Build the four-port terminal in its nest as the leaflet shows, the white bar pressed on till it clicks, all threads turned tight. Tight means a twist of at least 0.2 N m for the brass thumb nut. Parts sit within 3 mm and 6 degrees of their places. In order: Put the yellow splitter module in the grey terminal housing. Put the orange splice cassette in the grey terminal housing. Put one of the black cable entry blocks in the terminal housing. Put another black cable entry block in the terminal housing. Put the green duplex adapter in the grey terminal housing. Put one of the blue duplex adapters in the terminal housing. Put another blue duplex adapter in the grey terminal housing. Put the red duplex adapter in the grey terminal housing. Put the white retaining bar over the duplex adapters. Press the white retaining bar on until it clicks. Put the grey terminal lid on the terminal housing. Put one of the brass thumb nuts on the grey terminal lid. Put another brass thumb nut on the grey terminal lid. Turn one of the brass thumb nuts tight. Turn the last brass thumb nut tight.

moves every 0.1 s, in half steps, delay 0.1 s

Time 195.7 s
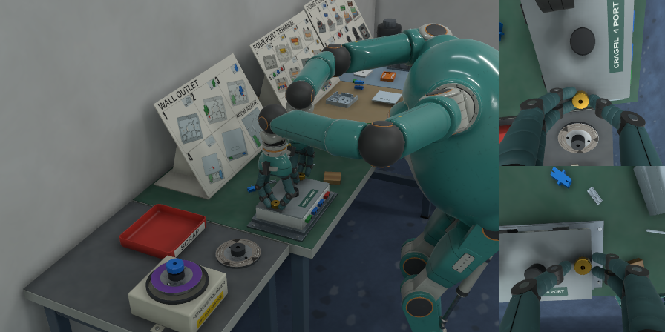C530 R522720622500600500547500588030t500476645i512523647m488522647e552666690 L505722589500600500578500437016t500517646i512484646m488483647e559654537

hold
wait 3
Rt500504501i500495500m500494500 Lt500496499i500503499m500504499
Lt500499500i500501500m500501500
Rt500504500i500494500 Lt500502500i500498500m500498500
Rt500506500i500494500m500494500 L500498500t500503500i500497500m500497500
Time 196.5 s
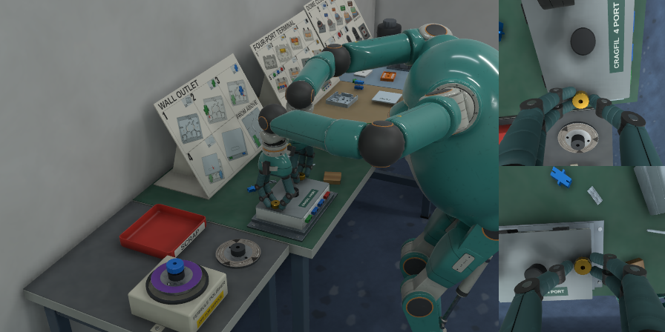C530 R522720622500600500548500588022t500479646i512519647m488518647e552666690 L505722589500600500578500437019t500519646i512483647m488482647e559654537

Rt500506500i500494500m500499500 Lt500504500i500496500m500496500
Rt500501500i500499500m500498500 Lt500505500i500495500m500495500
Rt500504498i500496498m500495498
R500500500t500508496i500494497m500492497 Lm500498499
hold
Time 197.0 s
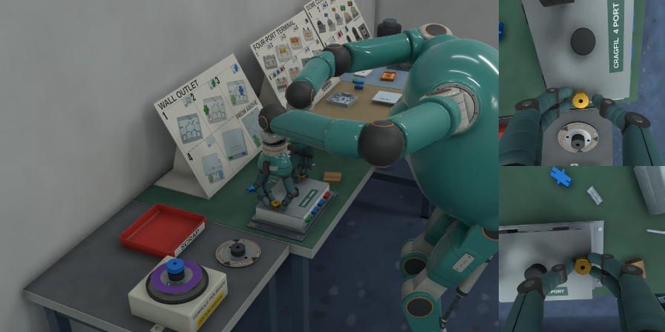C530 R522720622500600500548500588018t500481646i512516647m488517647e552666690 L505721589500600500578500437030t500524646i512477647m488477647e559654537

Rt500508497i500494498m500492497
R500498500500524500500 L500500500500476500500
R500498500500564500500 L500500500500434500500
R500498500500592500500 L500498502500406500500
R500498500498602500500e500496500 L500498502500398500500
R500498500498606500500 L500500502500396500500
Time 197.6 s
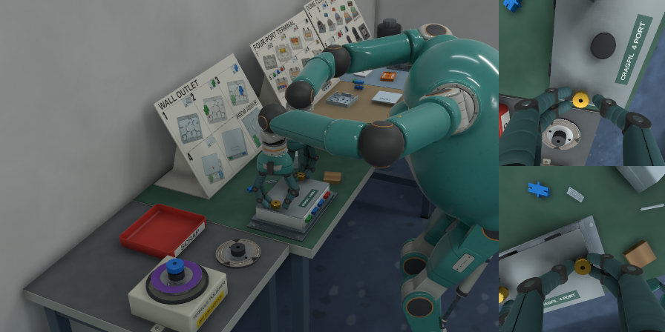C530 R522720622500600500585500553017t500482645i512516646m488516647e552666690 L505721589500600500599500484030t500525646i512477647m488477646e558654537

R498498502500606500500 L498500502500396500500
R500500502500604500500t500510497i500493498m500491498e498504498 L498502502500398500500e498494502
R500498502498604500500m500491497 L498500502500396502500
R500498502498604500500e499496504 L500498502500396502500
R500498502500604500500t500511496i500492497m500490496 L500500500500396500500
